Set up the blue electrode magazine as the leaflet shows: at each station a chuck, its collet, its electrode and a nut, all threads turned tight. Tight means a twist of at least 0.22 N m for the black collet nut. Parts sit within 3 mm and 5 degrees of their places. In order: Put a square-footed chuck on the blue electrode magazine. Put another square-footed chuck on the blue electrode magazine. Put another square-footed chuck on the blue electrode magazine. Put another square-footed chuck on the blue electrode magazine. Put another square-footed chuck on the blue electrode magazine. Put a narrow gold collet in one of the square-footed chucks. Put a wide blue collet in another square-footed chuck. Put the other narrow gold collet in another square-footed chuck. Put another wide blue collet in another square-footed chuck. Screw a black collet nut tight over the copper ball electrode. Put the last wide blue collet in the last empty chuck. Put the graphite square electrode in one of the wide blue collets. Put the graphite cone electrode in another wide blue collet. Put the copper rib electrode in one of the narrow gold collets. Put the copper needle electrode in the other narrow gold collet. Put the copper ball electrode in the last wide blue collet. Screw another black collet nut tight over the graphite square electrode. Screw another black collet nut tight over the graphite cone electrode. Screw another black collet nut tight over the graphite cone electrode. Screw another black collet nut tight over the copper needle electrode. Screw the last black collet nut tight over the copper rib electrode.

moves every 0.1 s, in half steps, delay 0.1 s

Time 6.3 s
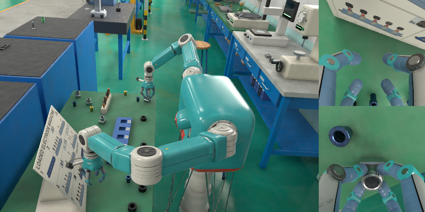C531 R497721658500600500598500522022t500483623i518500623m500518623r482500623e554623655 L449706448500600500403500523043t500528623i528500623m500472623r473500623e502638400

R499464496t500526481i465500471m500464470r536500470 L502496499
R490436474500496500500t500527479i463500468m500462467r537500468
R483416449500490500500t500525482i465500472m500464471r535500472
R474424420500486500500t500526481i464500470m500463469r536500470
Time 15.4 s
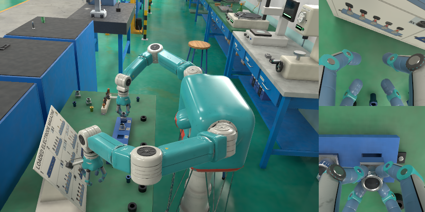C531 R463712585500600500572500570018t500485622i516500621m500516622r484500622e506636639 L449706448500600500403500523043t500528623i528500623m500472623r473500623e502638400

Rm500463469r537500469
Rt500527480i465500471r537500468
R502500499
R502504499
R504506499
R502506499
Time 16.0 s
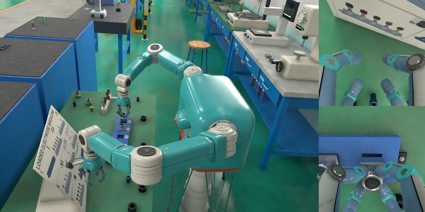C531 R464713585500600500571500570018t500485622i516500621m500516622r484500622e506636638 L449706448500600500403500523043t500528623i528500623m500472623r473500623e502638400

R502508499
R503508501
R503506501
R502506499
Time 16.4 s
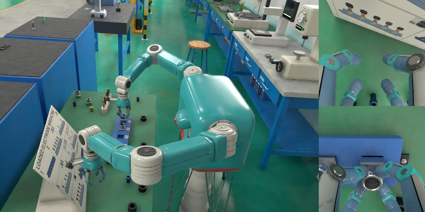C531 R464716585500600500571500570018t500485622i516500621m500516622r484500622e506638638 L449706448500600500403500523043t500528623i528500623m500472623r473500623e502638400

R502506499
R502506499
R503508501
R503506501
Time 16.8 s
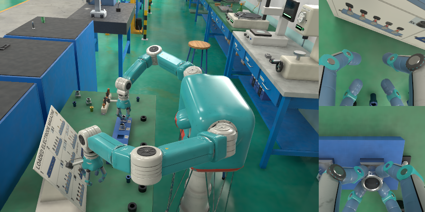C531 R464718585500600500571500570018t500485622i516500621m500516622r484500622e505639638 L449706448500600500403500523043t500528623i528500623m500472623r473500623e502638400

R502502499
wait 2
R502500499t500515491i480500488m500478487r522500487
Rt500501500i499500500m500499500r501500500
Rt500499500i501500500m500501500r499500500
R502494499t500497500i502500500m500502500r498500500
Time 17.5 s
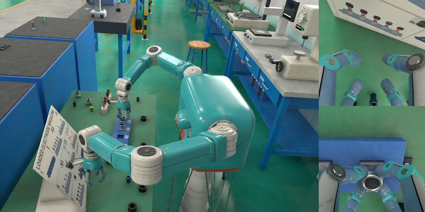C531 R464719585500600500571500570020t500484622i516500622m500517622r483500622e505640638 L449706448500600500403500523043t500528623i528500623m500472623r473500623e502638400

R503472501t500497500i503500500m500503500r497500500
R502446506500502500500t500492500i508500500m500508500r492500500
R513440534500506500500t500492500i509500500m500508500r492500500
R525450565500510500500
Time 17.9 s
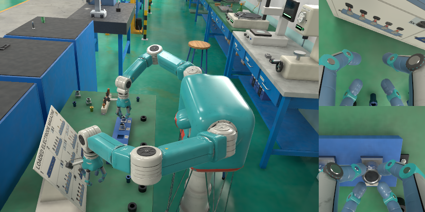C531 R464714585500600500572500569028t500479623i520500622m500521623r479500623e506637639 L449706448500600500403500523043t500528623i528500623m500472623r473500623e502638400

R535464592500514500500i504500501
R540476605500516500500t500498501
R541484608500518500500
R540486607500518500500
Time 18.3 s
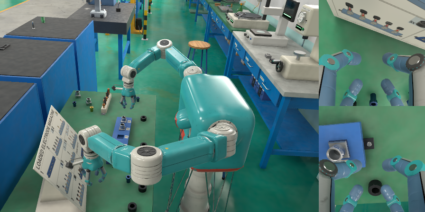C531 R470706603500600500578500562040t500473623i528500623m500527623r473500623e522631648 L449706448500600500403500523043t500528623i528500623m500472623r473500623e502638400

R539486607500518500500r499500500
R537484604500518500500
R530486585502514499500
R523490560502510499500
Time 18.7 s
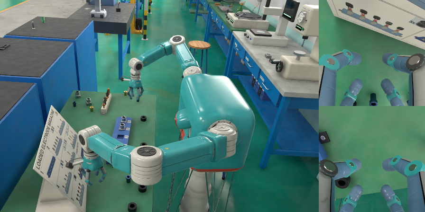C531 R479703626500600499586501551042t500472623i528500623m500527623r473500623e541626654 L449706448500600500403500523043t500528623i528500623m500472623r473500623e502638400

R512494532500506500500
hold
R503498501
hold
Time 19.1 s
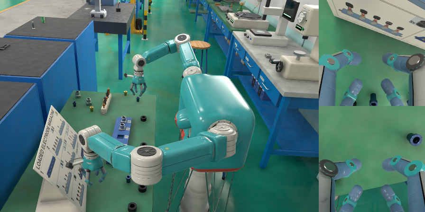C531 R482702634500600500588500547042t500472623i528500623m500527623r472500623e547624655 L449706448500600500403500523043t500528623i528500623m500472623r473500623e502638400

hold
B497500506
B492500518
B487500532
R504496499 L506496498 B482500544
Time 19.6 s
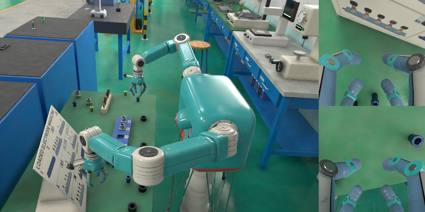C531 R481702633500600500588500548042t500472623i528500623m500527623r472500623e546624655 L452706446500600500402500521043t500528623i528500623m500472623r473500623e506638399

B478501555
R497498499 L502498499 B474502566
L502496499 B471503577
L504496499 B469504589
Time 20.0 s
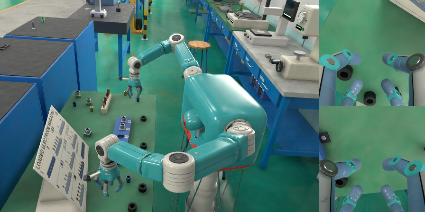C531 R475702623500600500581500559042t500472623i528500623m500527623r472500623e537624653 L470706434500600500400500509043t500528623i528500623m500472623r473500623e530638394

R499498498 B468505599
L501500497500498500500 B468506604
B469507602
B472509597
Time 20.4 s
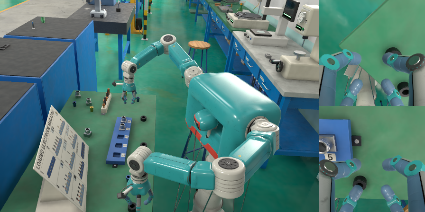C531 R468702605500600500568500574042t500472623i528500623m500527623r472500623e522624647 L501706419500600500401500489043t500528623i528500623m500472623r473500623e567638392

B476511590
B479512582
R500498500 B484513573
B489515560
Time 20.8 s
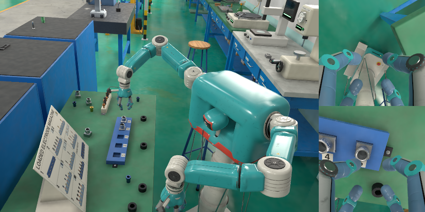C531 R464702588500600500554500584042t500472623i528500623m500527623r472500623e510624638 L530706410500600500404500471043t500528623i528500623m500472623r473500623e599638395

R500498500 L498498501 B494516545
L496498501 B499517528
R501498502 L498498501499502498500 B502518508
L496498501 B502519488
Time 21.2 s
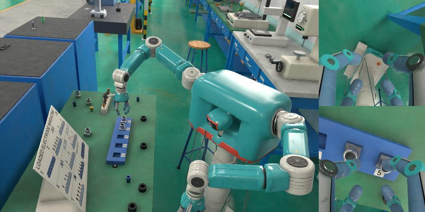C531 R461702575500600500544500590042t500472623i528500623m500527623r472500623e501624630 L545706405500600500408500461043t500528623i528500623m500472623r473500623e615638398

R503498507 B502519476
B503518469
B504517462
L497500499 B504516454
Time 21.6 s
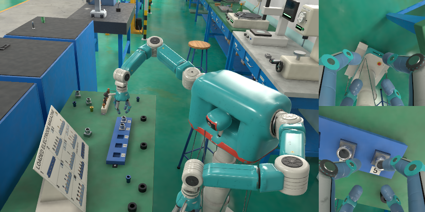C531 R463702581500600500548500588042t500472623i528500623m500527623r472500623e505624633 L539706408500600500406500466043t500528623i528500623m500472623r473500623e609638397

B504515447
R501498504 B505514445
L501496502 B506512441
R500498500 B507510433
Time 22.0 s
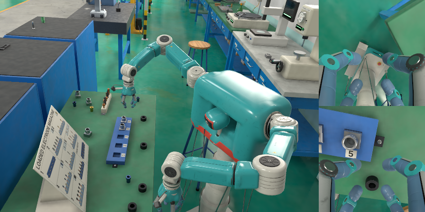C531 R471702598500600500559500581042t500472623i528500623m500527623r472500623e520624644 L523706416500600500402500479043t500528623i528500623m500472623r473500623e591638396

L499498503 B508509425
B508507422
L500498500 B509504420
R501498502 B510502418
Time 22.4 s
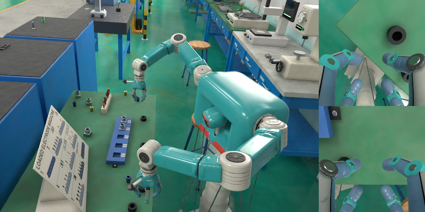C531 R486702621500600500574500568042t500472623i528500623m500527623r472500623e544624657 L502706432500600500400500498043t500528623i528500623m500472623r473500623e565638400

B511500414
R501498502500502500500 B511498411
L501498502 B510495412
B510492416
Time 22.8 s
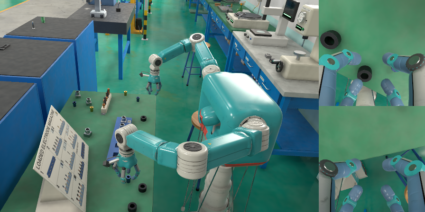C531 R510702644500600500588500547042t500472623i528500623m500527623r472500623e575624664 L479706457500600500402500522043t500528623i528500623m500472623r473500623e533638410

B510490420
B509487425
B509484431
B509481435
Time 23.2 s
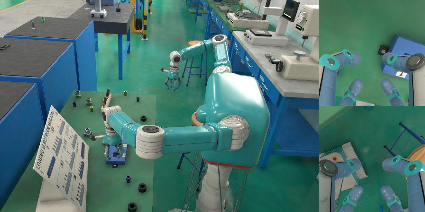C531 R542702662500600500598500521042t500472623i528500623m500527623r472500623e610624664 L462706491500600499412500548043t500528623i528500623m500472623r473500623e501638431

B508478439
B508476443
B508473444
R500498500 B509471447
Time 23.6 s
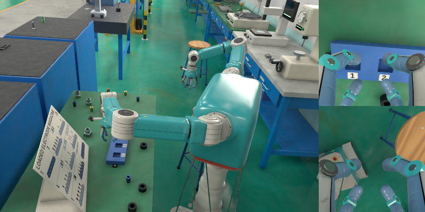C531 R572702670500600500600500498042t500472623i528500623m500527623r472500623e639624656 L455706521500600499425500567043t500528623i528500623m500472623r473500623e478638454

B510469451
L500498500 B510467460
B509466467
R499496498 B509464475
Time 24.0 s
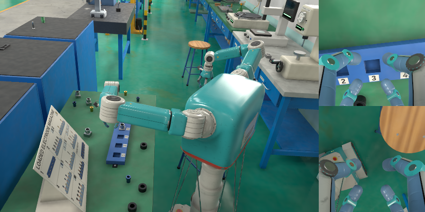C531 R598702671500600500598500478042t500472623i528500623m500527623r472500623e661624645 L454706549500600499440500580043t500528623i528500623m500472623r473500623e464638479

R500498500500498500500 B507463481
L500498500 B506461487
R499496498 L500496496 B505461488
B504460496
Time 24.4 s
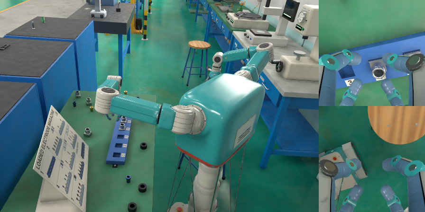C531 R612702670500600500595500468042t500472623i528500623m500527623r472500623e671624637 L455706565500600499450501586043t500528623i528500623m500472623r473500623e457638494

B503459502
B502459501
R502498499
L503496497
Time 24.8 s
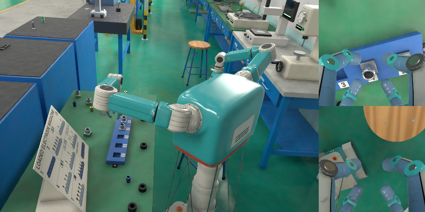C531 R614702671500600500594500466042t500472623i528500623m500527623r472500623e673624636 L454706569500600499451501587043t500528623i528500623m500472623r473500623e455638497

hold
hold
hold
hold
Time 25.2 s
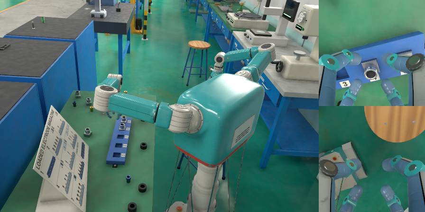C531 R613702671500600500594500467042t500472623i528500623m500527623r472500623e672624637 L454706567500600500451500587043t500528623i528500623m500472623r473500623e455638496

L474496488 B500500500
L445496478
L418494469
L398496462
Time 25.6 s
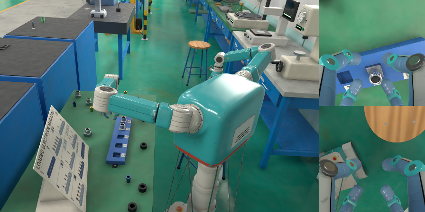C531 R613702671500600500594500467042t500472623i528500623m500527623r472500623e672624637 L449706566500600500451500587043t500528623i528500623m500472623r473500623e455638495

L391496460
L393498461
L413510467
L437522475
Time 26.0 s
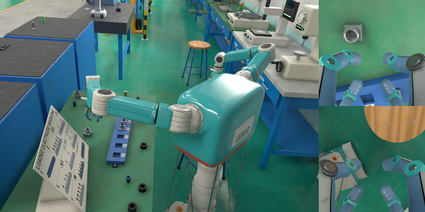C531 R613702671500600500594500467042t500472623i528500623m500527623r472500623e672624637 L426706557501600499451501587043t500528623i528500623m500472623r473500623e454640492

L465522488
L489512498
hold
L502498499501500502500
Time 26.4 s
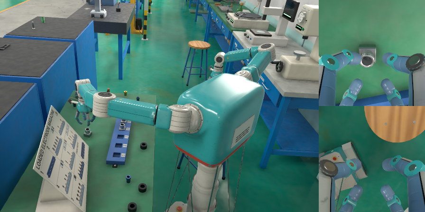C531 R613702671500600500594500467042t500472623i528500623m500527623r472500623e672624637 L417710554501600499451501587043t500528623i528500623m500472623r473500623e455644494

L501498497
L501498497
L503502497
L507522489
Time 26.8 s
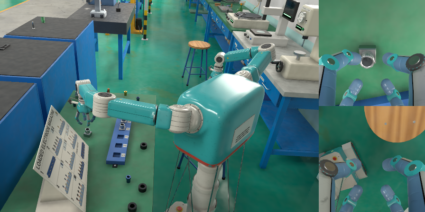C531 R613702671500600500594500467042t500472623i528500623m500527623r472500623e672624637 L417711554500600500451500587043t500528623i528500623m500472623r473500623e454644493

L507544480
L504548483
L502540495
L503526501
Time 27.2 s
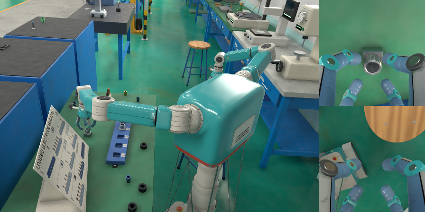C531 R613702671500600500594500467042t500472623i528500623m500527623r472500623e672624637 L418718551500600499451500587043t500528623i528500623m500472623r473500623e454647491

L502514499
hold
hold
hold
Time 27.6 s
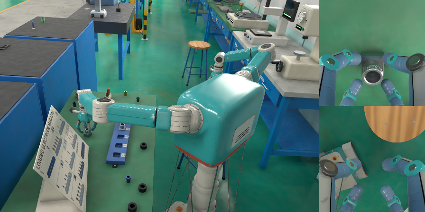C531 R613702671500600500594500467042t500472623i528500623m500527623r472500623e672624637 L418723551500600500451500587043t500528623i528500623m500472623r473500623e454650491

Lt500495500i496500500m500504500r504500500
L501498502500502500500t500488500i488500500m500512500r512500500
Lt500488500i488500500m500512500
Lt500495500i493500500m500507500r507500500
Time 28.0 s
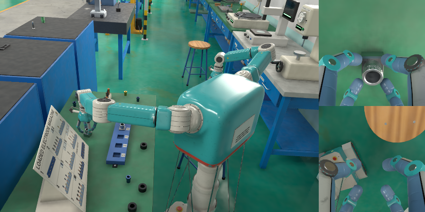C531 R613702671500600500594500467042t500472623i528500623m500527623r472500623e672624637 L418723552500600500452500587035t500523623i525500623m500475623r476500623e454650492

Lt500491496i486500494m500514494r513500494
L502494499t500483490i476500485m500525484r524500485
L502482499t500478486i470500479m500531478r531500479
L504464500500502500500t500481488i475500483m500527482r526500483
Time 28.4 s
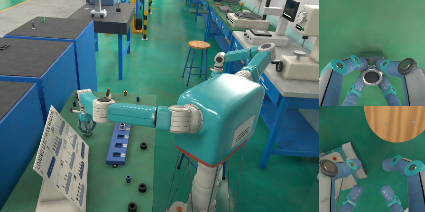C531 R613702671500600500594500467042t500472623i528500623m500527623r472500623e672624637 L418723552500600499452500588020t500516623i516500622m500483623r483500622e454650492

L524440512500508500500t500478486i470500479m500531478r531500478
L548422525500518500500t500475482i466500473m500535472r535500472
L571426541500528500500t500473480i464500470m500537469r537500469
L589448549500536500500
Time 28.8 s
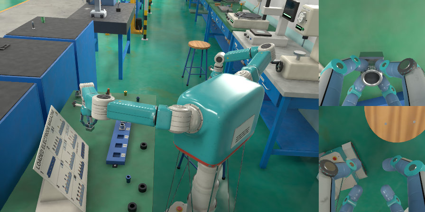C531 R613702671500600500594500467042t500472623i528500623m500527623r472500623e672624637 L423712555500600499458500591019t500515622i516500622m500483622r484500622e454644491

L600472556500542500500
L604488559500544500500i464500469m500538468r537500468
L607494562500544500500e515490550
L608496559500546500500
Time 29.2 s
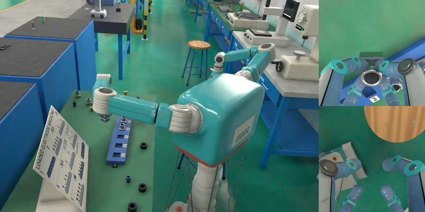C531 R613702671500600500594500467042t500472623i528500623m500527623r472500623e672624637 L443705567500600500486500599019t500515622i516500622m500483622r484500622e455640496

L608500559500546500500
L603502557500542500500
L584500547500534500500
L562500534500526500500
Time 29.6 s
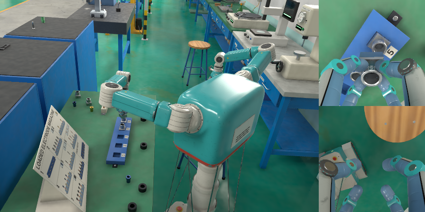C531 R613702671500600500594500467042t500472623i528500623m500527623r472500623e672624637 L466706580499600500520501598019t500515622i515500622m500483622r484500622e460639509

L532500518502514499500
L510496505
hold
L501496497500500500500
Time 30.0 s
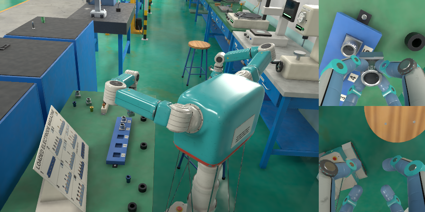C531 R613702671500600500594500467042t500472623i528500623m500527623r472500623e672624637 L475707585500600500532500595019t500515622i515500622m500483622r484500622e462640514

L502496499
B508500500
B523500500
B537500500
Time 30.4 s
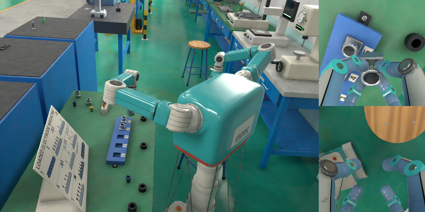C531 R612702672499600500594501467042t500472623i528500623m500527623r472500623e671624638 L474706586499600500532500595019t500515622i515500622m500483622r484500622e461640515

B547500502
B554501502
B556501503
B552501503
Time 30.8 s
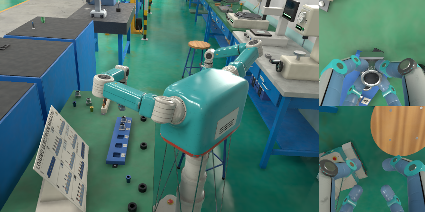C531 R596702687500600500594500467042t500472623i528500623m500527623r472500623e657624651 L457707601500600500532500595019t500515622i515500622m500483622r484500622e447640529

B544501503
B532501502
B516501501
Lm500538467 B505501502
